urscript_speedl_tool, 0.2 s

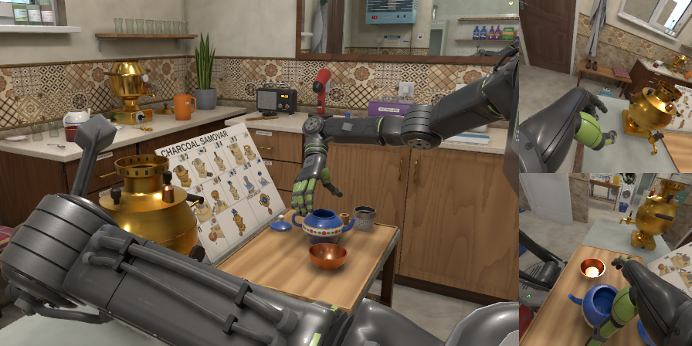R 172 410 1096, 34 90 -28, -60 -3 -80, 96, tips 15 -33 109, 21 127 110, 4 128 111, -13 128 108, -29 120 89. L -200 245 482, 19 58 79, 97 0 -23, 24, tips 15 -20 124, 15 -74 125, 7 -44 74, -10 -40 66, -22 -39 59. Base. Camera 1279, 0 28 96, 100 0 0

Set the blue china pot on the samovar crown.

speedl(in_tool([-0.017, -0.005, 0.041, 0.06, -0.01, -0.12]), a=5) # right
rq_move(0) # right
set_thumb([0.000, 0.000, 0.000]) # right
set_index([0.000, 0.000, 0.000]) # right
set_middle([0.000, 0.000, 0.000]) # right
set_ring([0.000, 0.000, 0.000]) # right
set_little([0.000, 0.000, 0.000]) # right
speedl(in_tool([0.000, 0.000, 0.000, 0.00, 0.00, 0.00]), a=5) # left
rq_move(190) # left
set_thumb([0.000, 0.000, 0.000]) # left
set_index([0.000, 0.000, 0.000]) # left
set_middle([0.000, 0.000, 0.000]) # left
set_ring([0.000, 0.000, 0.000]) # left
set_little([0.000, 0.000, 0.000]) # left
set_base([0.000, 0.000, 0.00])
